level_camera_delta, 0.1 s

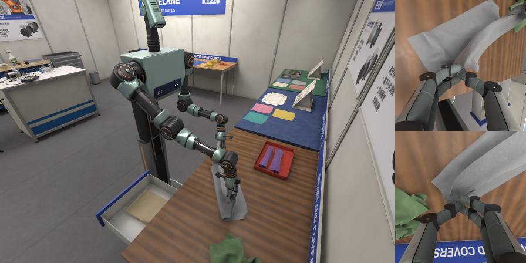R 173 783 593, 15 99 -3, 48 -5 88, 0, tips 0 -6 145, 12 7 146, -12 5 147. L 146 784 924, -5 84 -54, -50 -49 -71, 0, tips 0 6 144, 12 -6 146, -12 -5 145. Base. Camera 1716, -1 55 84, 100 2 0

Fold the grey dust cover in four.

R500500500t500526484i500482491m500478488 L500499500t500477486i500518490m500515492 B500500500
